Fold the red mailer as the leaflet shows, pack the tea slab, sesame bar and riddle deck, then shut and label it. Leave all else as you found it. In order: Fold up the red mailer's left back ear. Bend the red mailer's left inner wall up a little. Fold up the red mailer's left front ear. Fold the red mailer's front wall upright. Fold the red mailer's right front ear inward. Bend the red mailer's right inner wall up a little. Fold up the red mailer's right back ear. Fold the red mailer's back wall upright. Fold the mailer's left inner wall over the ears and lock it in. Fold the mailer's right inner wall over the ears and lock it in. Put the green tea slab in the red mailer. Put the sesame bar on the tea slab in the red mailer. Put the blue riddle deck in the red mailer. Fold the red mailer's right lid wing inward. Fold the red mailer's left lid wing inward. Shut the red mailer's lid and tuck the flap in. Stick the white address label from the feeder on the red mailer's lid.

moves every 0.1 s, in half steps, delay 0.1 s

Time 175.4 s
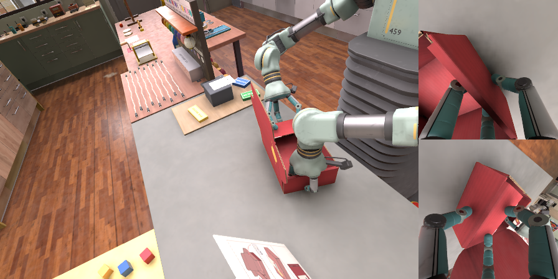C542 R539640409509575434509434426067t500459647i536521647m464521647e553616514 L544655356500600500512500401003t500514645i506495643m496495643e605576326

R499516490550500507500t500517496i478487493m522487493
R500514494545500506500t500517495i477486492m523486492
R498512494543500505500t500513497i486491496m514491496
R498510494541500505500t500508499i498498501m501498501
R496510495541500505500t500505500i504501503m495502503
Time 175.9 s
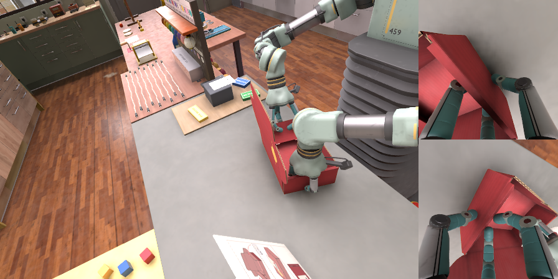C542 R539644408505592462511462408028t500470645i515510641m485510641e544605500 L544655356500600500513500401003t500514645i506495643m496495643e605576326

R496512495541500505500t500507499i502500502m498500502
R496516495541500505500t500508498i499498500m501498500
R495516497536500505500t500508498i496496499m504496499
R496516499530500504500t500509498i495496498m505496498
R494516502523498502500t500509498i494496498m506496498
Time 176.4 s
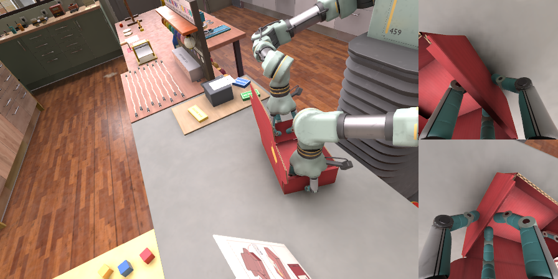C542 R538646408501599487512487402027t500474645i516510643m484510643e540595486 L544655356500600500513500401003t500514645i505495643m496495643e605576326

R494518502519498503500t500510498i494495498m506495498
R491526505513498501500t500510497i493494497m506494498
R489532505t500511496i492493496m507493497
R491528506502500499500t500512496i492493496m506493497
R496520507t500513496i492493496m506493497
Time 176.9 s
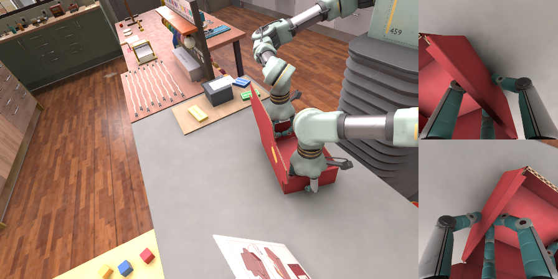C542 R536650409500600500512500401013t500480644i509508641m493508640e539592479 L544655356500600501512501401003t500514645i505495643m496495643e605576326

R500512506t500513495i493493496m505493497
R500510506t500513495i491493495m506493497
Rt500513495i490492494m508492496
R501508504t500513495i489492493m509492495
R501508504t500513494i488491492m510491493
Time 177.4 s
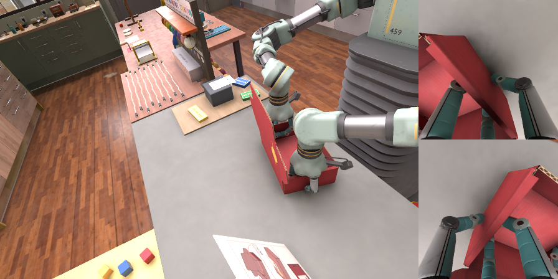C542 R535651410499600501512501401006t500485643i507506641m495506640e539593480 L544655356500600500513500401003t500514645i505495643m496495643e605576326

R501508504t500514494i486491491m512491492
R501508504t500515493i485490490m513491490
Ri484489489m513489491
Rt500516492i483488488m514489490
Rt500517491i483488487m514488489
Ri482487486m515488488
Rt500518490i481487485m516487487
Rt500519489i480486484m517487486 L501498502t500476486i478515481m524516479
Rt500520489i480486483m518486485 L500494500t500481489i483512486m518513485
Rt500520488i479486482m518486484 L500492500t500490495i491507494m510507493
Rt500521487i478485481m519485483 L498490501t500499500i499500500m501500500
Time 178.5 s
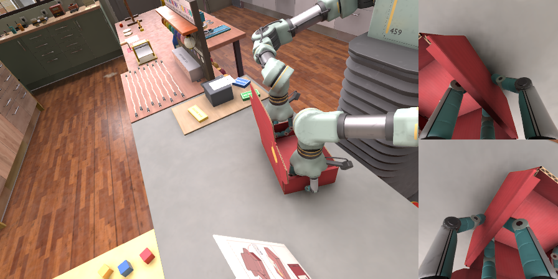C542 R535651410499600500512501401004t500487644i506506642m496506641e539593480 L544655356500600501513501401003t500514645i506495643m495495643e605576326

Rt500522487i477485480m520485482 L498486501500498500500t500501500i501500500m499500500
Rt500522486i477484479m520484481 L498486501t500502499i502499499m498499499
Rt500523485i476484478m521484480 L498486501t500499499i499501499m500501499
Ri475483478m522483480 L498488499t500500499i500500499m500500499
Rt500524485i475483477m523483479 L498488499t500507500i508496501m490496501
